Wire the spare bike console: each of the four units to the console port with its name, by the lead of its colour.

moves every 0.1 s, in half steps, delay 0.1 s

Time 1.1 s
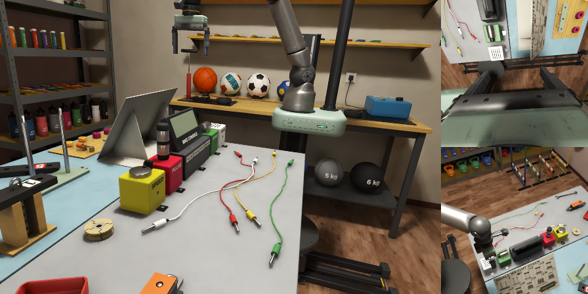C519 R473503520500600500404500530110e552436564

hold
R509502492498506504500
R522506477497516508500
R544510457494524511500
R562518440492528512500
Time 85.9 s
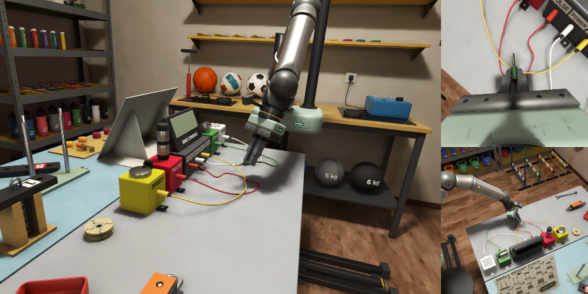C519 R524573431463591482457501590012e574461507

R478500580501538499500
R475500580501538499500
R472504579501538501500e505486512
R471508575501538501500e501492507
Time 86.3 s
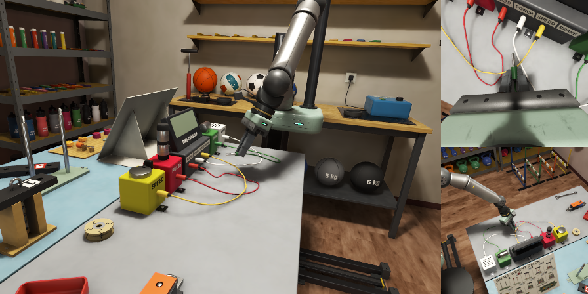C519 R518573449460591493485501599012e577457510

R467514571500538500500
R465520557500538500500
R464524538500536500500
R471522521501532499500
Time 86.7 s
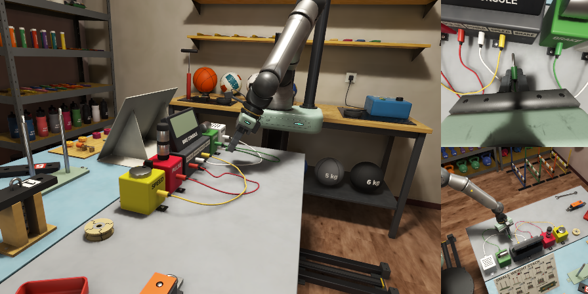C519 R511577463459591505515501599012e575459508

R480516510501526499500
R491508502500514500500
hold
hold
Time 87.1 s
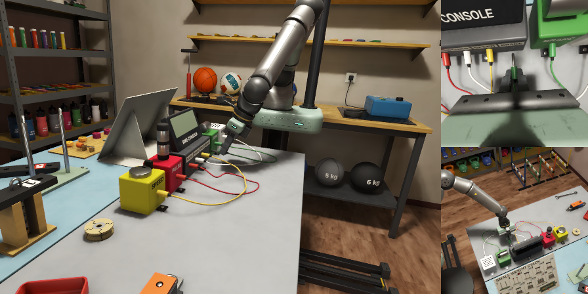C519 R507580465461591512530500595012e574462506

R500500500
hold
R496500501
R490500501
R486500502
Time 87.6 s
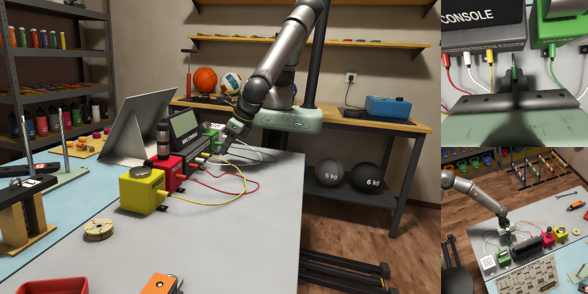C519 R506580466461591512530500595012e573462506

R486500505
R484500506
R481500506
R478500506500502500500
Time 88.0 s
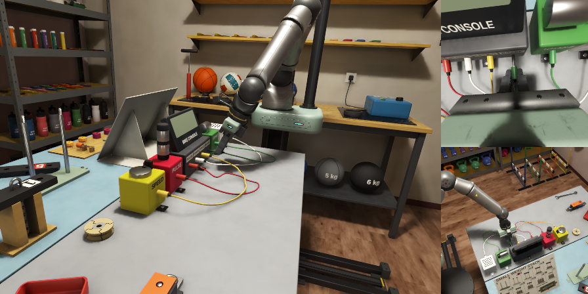C519 R503580467461591512530500596012e571462506

R477502507
R476500509
R475500512501500504500
R472500514503502506500
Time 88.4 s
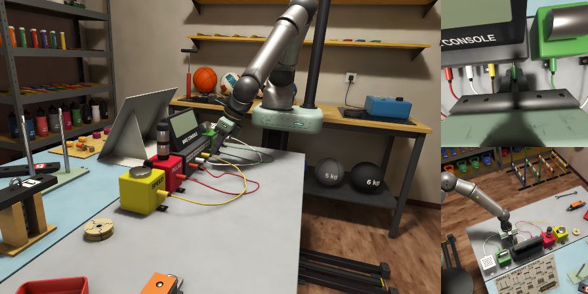C519 R499580468461591512530501595012e569463506

R467500517503504506500
R464498517
R462498518
R458500519
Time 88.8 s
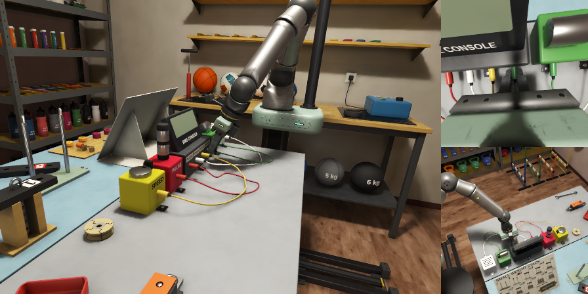C519 R498580468461591512530500595012e567463506

R455500519
hold
hold
R471500513501502504500
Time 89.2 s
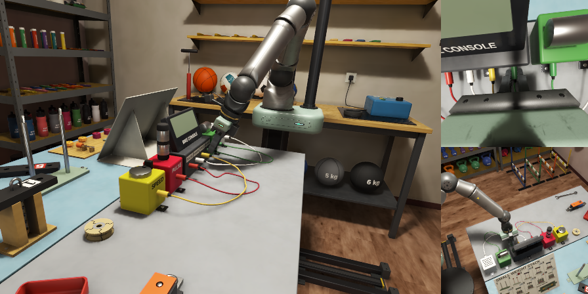C519 R498580468462592512530500595012e567463506

R486500505500500503500
R496502501500500503500
R500502500
R500502500
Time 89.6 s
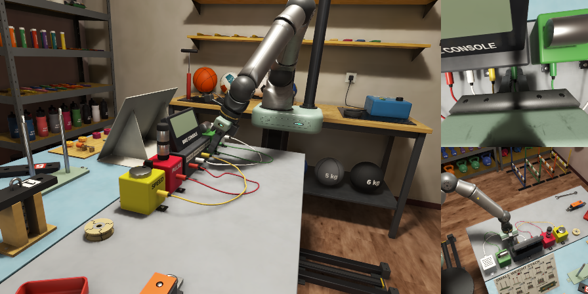C519 R498580468462592512530501595012e567463506

R500502500500500500515
hold
R500500500
hold
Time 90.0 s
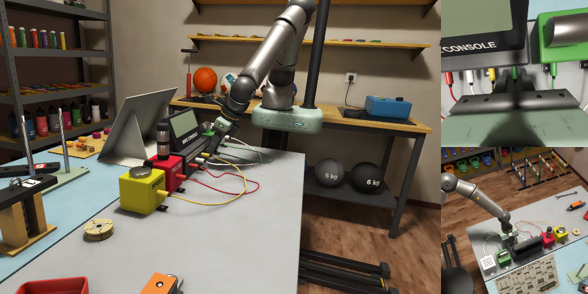C519 R498580468462592512530501595027e567463506

hold
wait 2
R504484499
R510466496
R523446493
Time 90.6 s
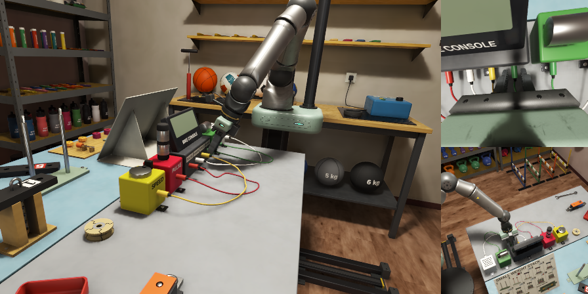C519 R499577468462592512530501595027e569460507

R539436489500500500540
R557430483500500500540
R569428478500500500540
R578430475501500499540
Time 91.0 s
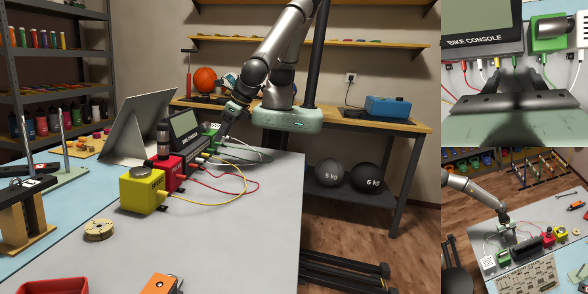C519 R509563465462592511530501595081e577452515

R576436476501500499522
R557454480
R537472487
R517486495
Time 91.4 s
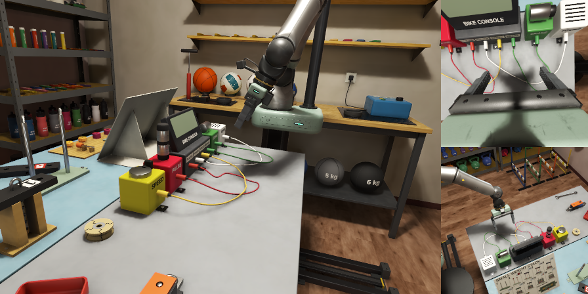C519 R524550460462592512530500595109e583448520

hold
hold
R500502500
hold
hold
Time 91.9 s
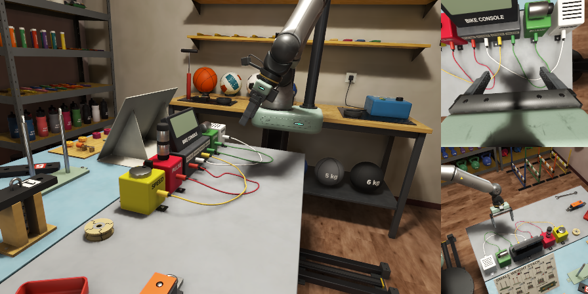C519 R524550460462592512530500595109e584448520

hold
hold
hold
hold
R501500499
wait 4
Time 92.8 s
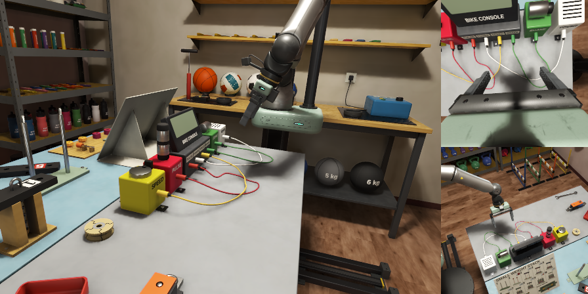C519 R525550460462592512530500595109e584448520

hold
hold
hold
hold
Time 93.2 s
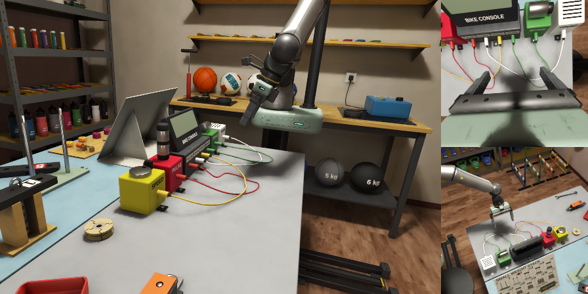C519 R525550460462592512530500595109e584448520

hold
hold
hold
hold
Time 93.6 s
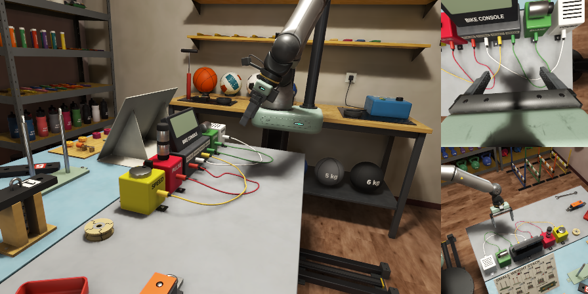C519 R525550460462592512530500595109e584448520

done
